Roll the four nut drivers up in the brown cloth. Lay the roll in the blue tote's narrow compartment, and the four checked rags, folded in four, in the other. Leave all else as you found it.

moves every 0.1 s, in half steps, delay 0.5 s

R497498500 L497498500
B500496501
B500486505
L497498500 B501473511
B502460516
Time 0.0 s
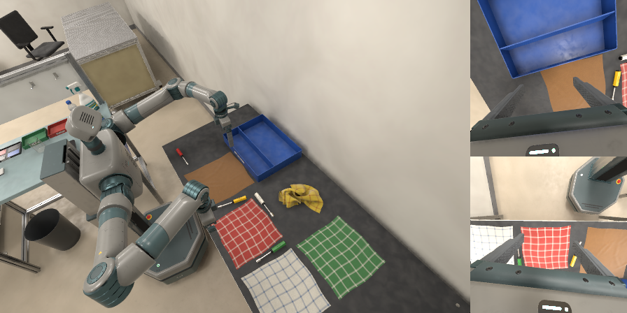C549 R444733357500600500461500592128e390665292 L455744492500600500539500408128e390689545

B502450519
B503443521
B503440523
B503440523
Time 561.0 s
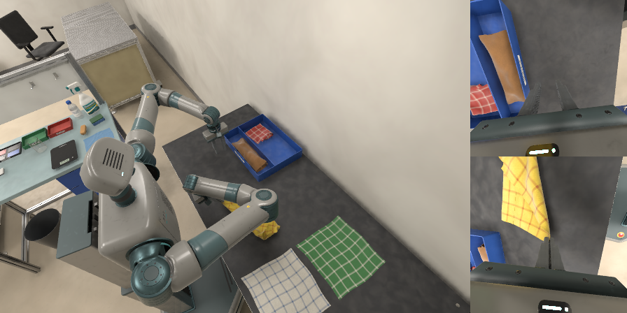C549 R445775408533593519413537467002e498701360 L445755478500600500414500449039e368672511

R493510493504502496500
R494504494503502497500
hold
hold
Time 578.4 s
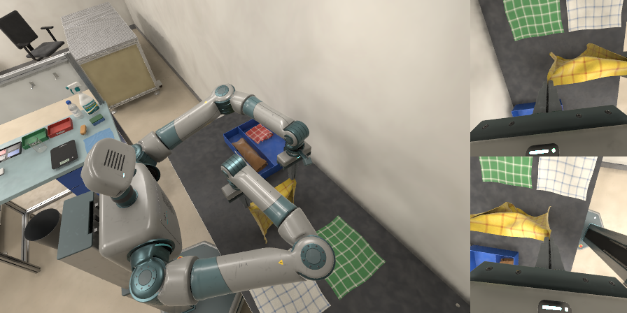C549 R481721373505600503414505449002e526662303 L531720403500600500414500449002e467651459

R476538538 L476538538
R477538537 L476540538
R476540535 L477540537e481522529
R476542535 L478542535e481518527
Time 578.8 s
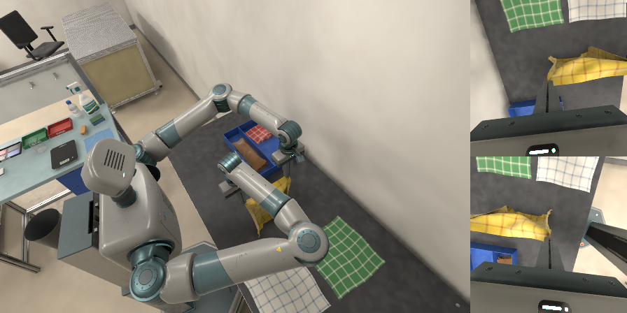C549 R477727380504600503414505449002e525666312 L527727410500600500414500449002e463654466

R477542534 L478542532e483524525
R478544532 L478544532e481528527
R480544531 L478544532e481526524
R480544531e488528534 L478544532e483524522
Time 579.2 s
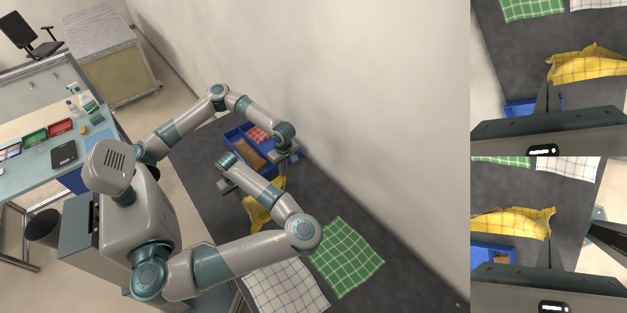C549 R473734387504600503414505449002e523671320 L523734417500600500414500449002e459659472

R478546529 L480546531e483530522
R481544529 L480544528
R481548527 L481546529
R481548527 L481548527
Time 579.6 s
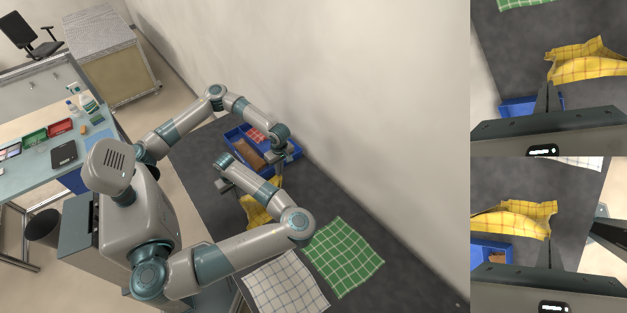C549 R469742393505600503414505449002e521676327 L519742423500600500414500449002e455662477

R483548525 L484548527
R483548525 L483550522
R486550522 L484548521
R486546520 L486546520
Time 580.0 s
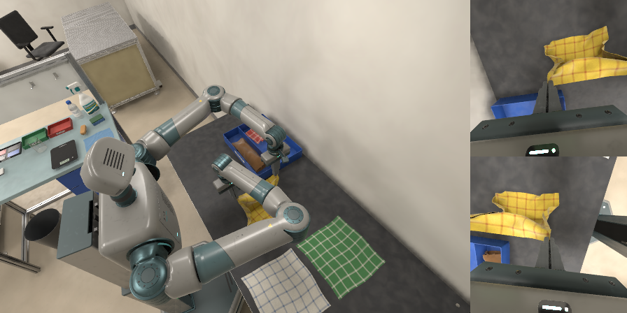C549 R466750398504600502414505449002e518681333 L516750428500600500414500449002e452667481

R486546517 L487544518
R487542515 L488542517e494518506
R488544517e494524508 L489542514e494520506
R490544513e487532513 L490542515
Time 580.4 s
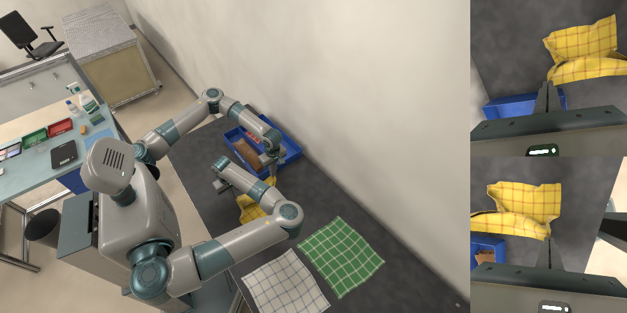C549 R463759403504600503414505449002e515687338 L513759433500600500414500449002e449672484

R493542513e487528510 L490542513
R490544510 L491544511
R491540508 L493540507
R494532506 L494534506
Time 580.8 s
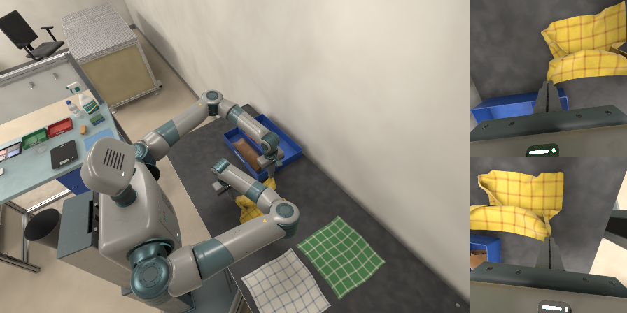C549 R461767406504600503414505449002e513693341 L511767436500600500414500449002e447675486

R496528504 L496528504
R496526501 L496524501
R497520503 L496520501
R497514500 L497514500
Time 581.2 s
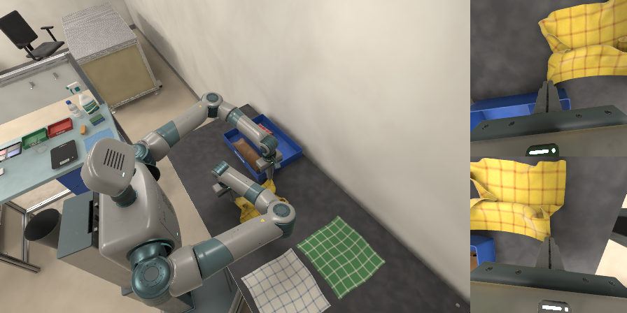C549 R460775409505600503414505449002e511697343 L510774438500600500414500449002e446680487

R499508499
L499502499
hold
hold
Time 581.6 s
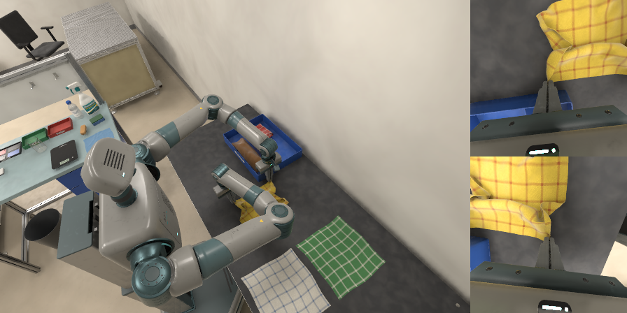C549 R459780410505600503414505449002e510701343 L509779439500600500414500449002e445683487

hold
hold
hold
R499498496 L500496494
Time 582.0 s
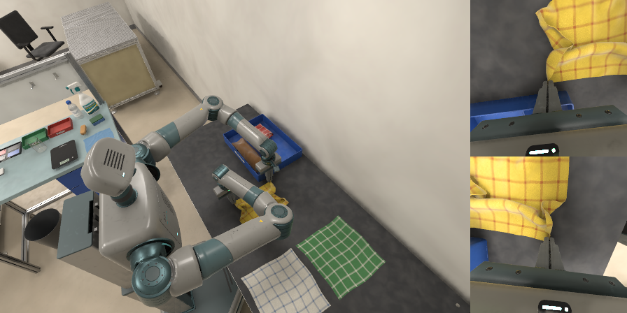C549 R459781410504600503414505449002e509701343 L509781440500600500414500449002e445683487

R500498494
hold
R500498497
L500498497
hold
R499496499 L500496497
R500490494 L500490494
R502480490 L500480492
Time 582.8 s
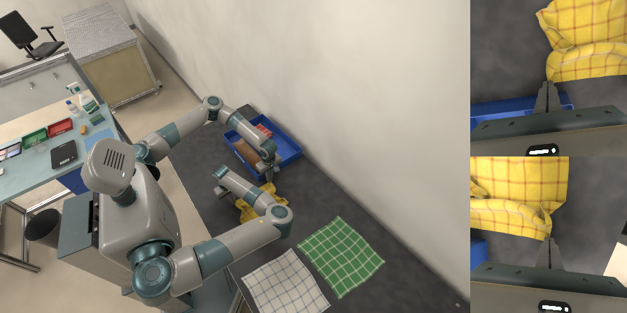C549 R460781409504600503414505449002e510701343 L510780439500600500414500449002e445683487

R506466486 L504466487
R507454482 L507452482
R510442479 L512440478
R512436475 L513434473e520462486
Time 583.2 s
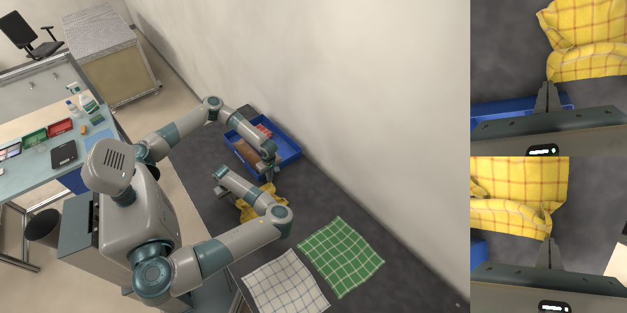C549 R459781409505600503414505449002e510701343 L510780439500600500414500449002e446683487

R513432470e521456476 L513432470
R516430468e522450473 L515430469e521462482
R517428466 L515428466
R517434463 L516432465
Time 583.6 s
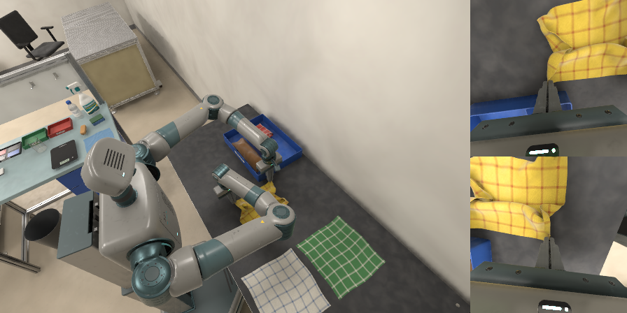C549 R461775407504600503414505449002e512697341 L511775437500600500414500449002e447680486

R517432463 L519432465
R519430462 L519430462
R520430461 L520430461
R520432458 L520430458
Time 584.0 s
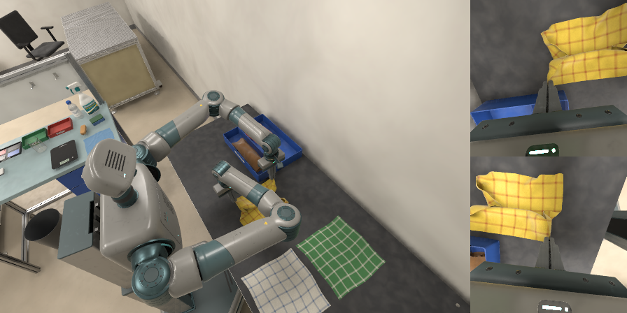C549 R464762402505600503414506449002e516689337 L514762432500600500414500449002e450673484

R520432458 L522432456e529462464
R522434456 L522432456
R523434455 L523434455
R525436454 L525434454
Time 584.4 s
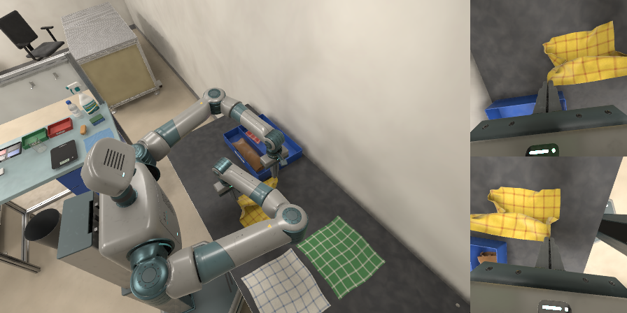C549 R467752397505600503414506449002e519681330 L517752427500600500414500449002e453667480

R525438451 L525438451
R526442449 L526440449
R527446448 L526446447
R529450447 L528448445
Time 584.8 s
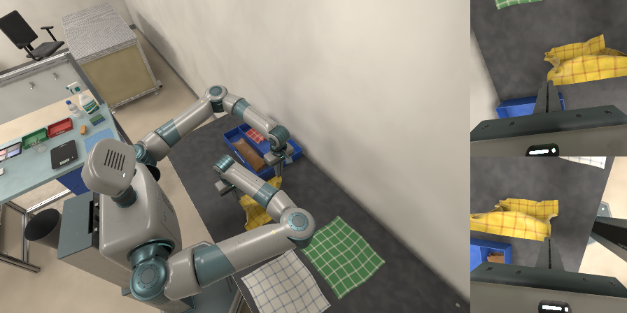C549 R471741390505600503414506449002e522673323 L521740420500600500414500449002e458661474

R527452448 L527452448
R526456449 L526456449e527474448
R525460451 L525460451e527478448
R525462451 L525460451
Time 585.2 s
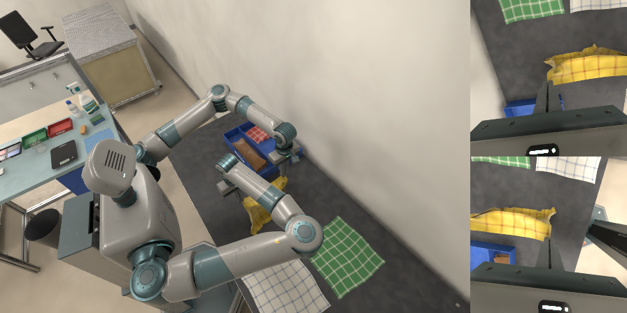C549 R476730382504600503414506449002e525667312 L526730412500600500414500449002e463656467

R525466448 L526464449
R527466448 L527468448
R529472447 L528472445
R530476445 L528478445
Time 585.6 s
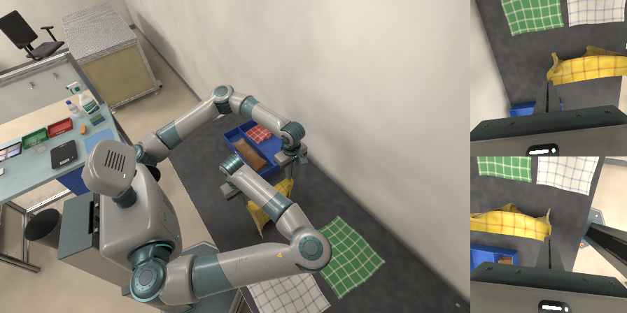C549 R481722373504600503414506449002e526662301 L531722403500600500414500449002e468651458

R528486445 L529484447
R526490449 L527490451
R522496456 L523496455e519502445
R520498461 L520498461e516498448
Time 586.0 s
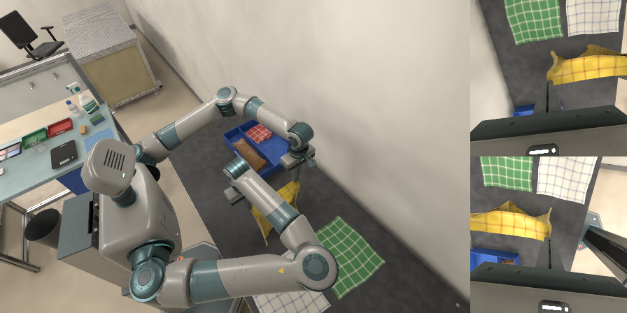C549 R486716365504600503414506449002e526659290 L536716394500600500414500449002e472649449

R517500463 L517500463e516502451
R519500465 L517498466
R516500468 L516500468
R514500472 L514500472
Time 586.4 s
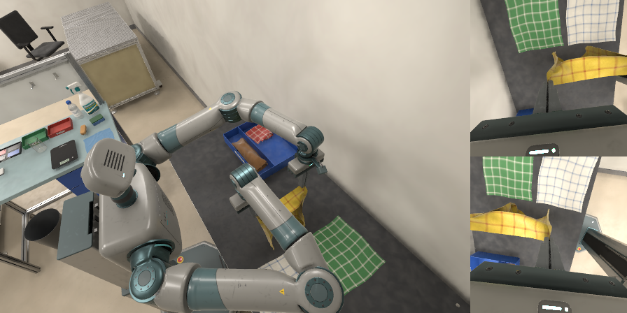C549 R491714355504600503414505449002e525659278 L541714385500600500414500449002e476649439

R512500478 L512500478
R507500485499500499500 L506500483
R503498492
hold
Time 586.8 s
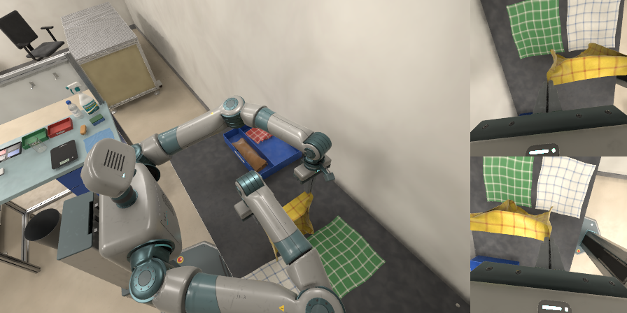C549 R495714349504600503414505449002e524661269 L545714379500600500414500449002e479649431

R497498500
hold
hold
L497498500
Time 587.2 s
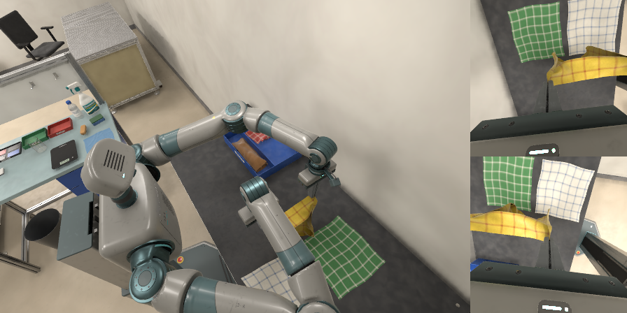C549 R497715345504600503414505449002e523662265 L548714375500600500414500449002e480650427

hold
R496498504
R494498506
hold
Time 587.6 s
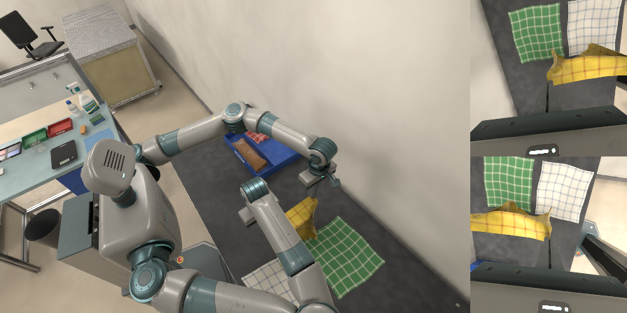C549 R497715345505600503414506449002e523662265 L548714374500600500414500449002e480650427

hold
hold
hold
hold
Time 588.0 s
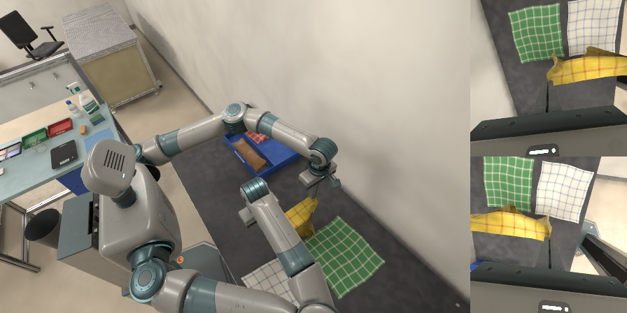C549 R497715345505600503414506449002e523662266 L548714374500600500414500449002e480650426

hold
hold
hold
hold
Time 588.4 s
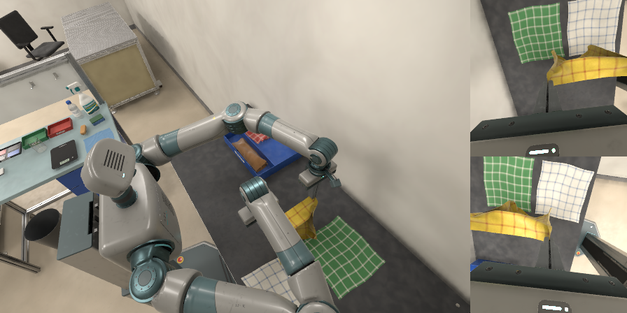C549 R497715345505600503414506449002e523661266 L548714374500600500414500449002e480650426

hold
hold
R496502501 L497504503
R497510503 L497510503
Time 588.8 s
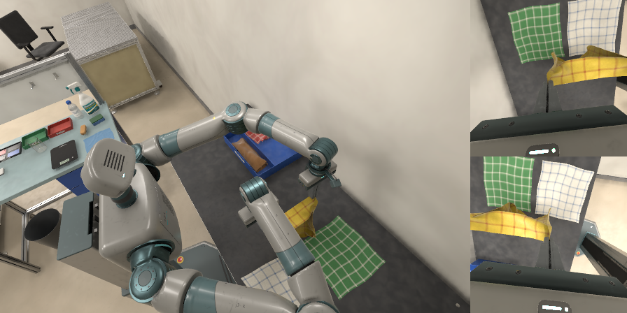C549 R497715345505600503414506449002e523661266 L548714374500600500414500449002e480650426

R496518504 L494518506
R493526507 L493524507
R490530510 L491528511
R488530517 L488530517
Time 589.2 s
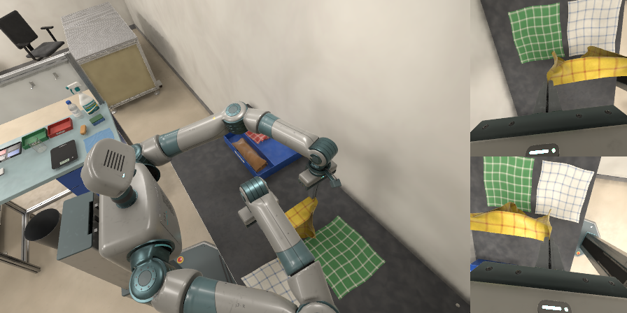C549 R497715345505600503414506449002e523662266 L548714374500600500414500449002e480650427

R483526528 L483526528
R476522538 L476522538
R471518545 L471516545e487506549
R470514549e511502557 L470514549e485504551
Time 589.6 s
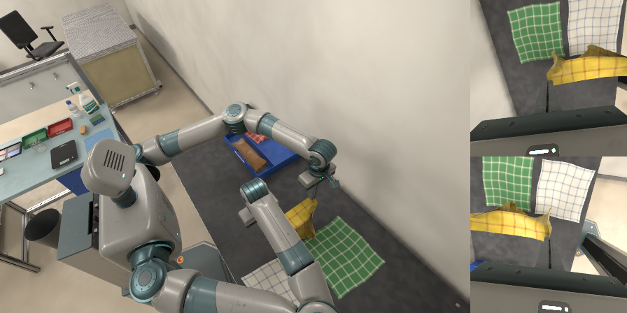C549 R497718346505600503414505449002e524664267 L547718375500600500414500449002e480652428

R470512549 L468512548e484502549
R471512548 L470512546
R468516548 L468516548
R468520548501500501500 L470520549
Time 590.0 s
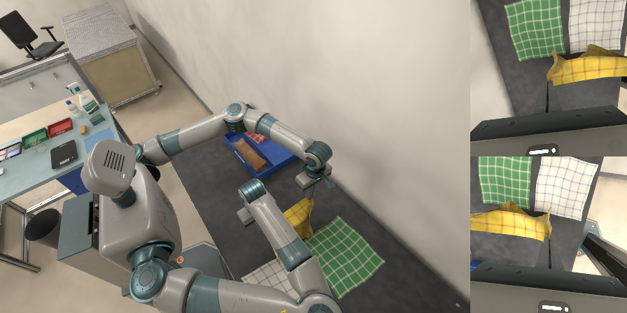C549 R494723350505600503414506449002e525667274 L545723379500600500414500449002e478654436

R468524551 L470524549
R470524549 L470524549
R470526549 L470526549
R470528546 L470528549e478514546
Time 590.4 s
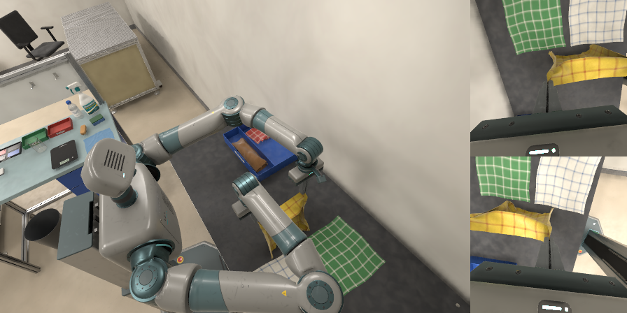C549 R490726358505600502414506449002e526667285 L540725387500600500414500449002e475654445

R470530546 L470530546e478514544
R471530545 L471530545e478514541
R471532545 L471530545
R473532544 L473532544
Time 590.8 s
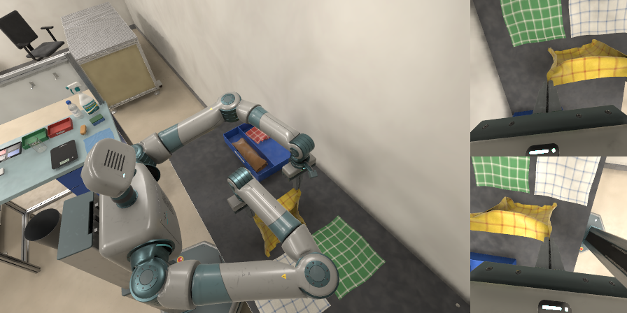C549 R485730367504600503414505449002e527670296 L535730396500600500414500449002e471657454

R473534544 L474532542
R474534542 L474534542
R473536541 L473536541
R474538539 L473538541
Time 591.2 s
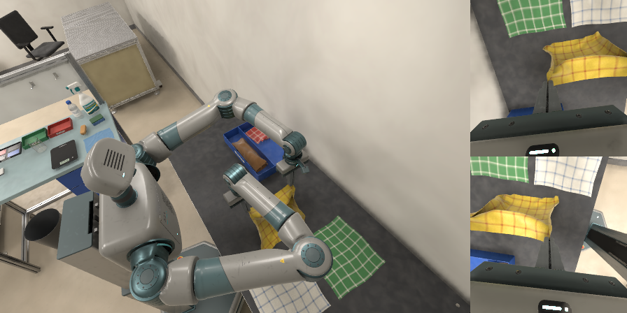C549 R480735375504600503414505449002e526673306 L530735404500600500414500449002e467659462

R474540539 L474540539
R476540538 L476540538
R477540537 L477540537e480518525
R476540535 L477540537e478518527
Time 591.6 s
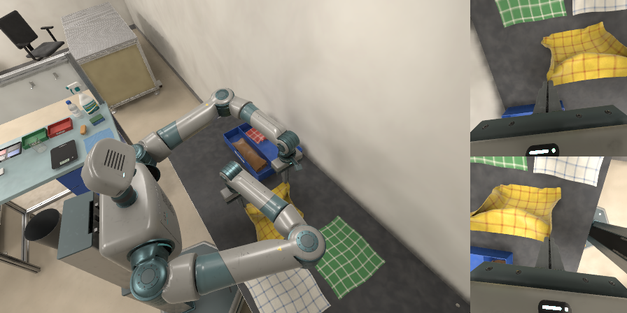C549 R475741382504600503414505449002e524678316 L526741411500600500414500449002e463662469

R478542532 L480540534
R478540532 L480540531
R481542529 L480542531
R480542528 L480542528
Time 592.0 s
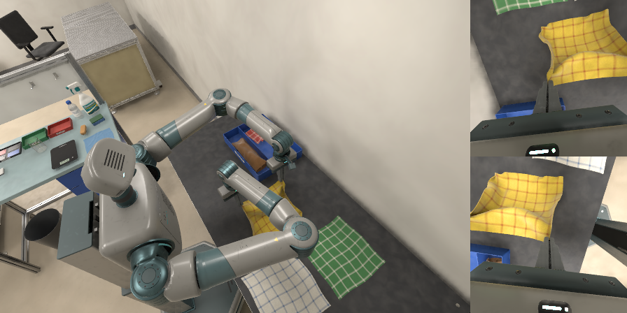C549 R471749390504600503414505449002e522683324 L521749419500600500414500449002e458666474

R483542528 L481542527
R481544527 L481542527
R483544525 L483544525
R483544522 L484544524
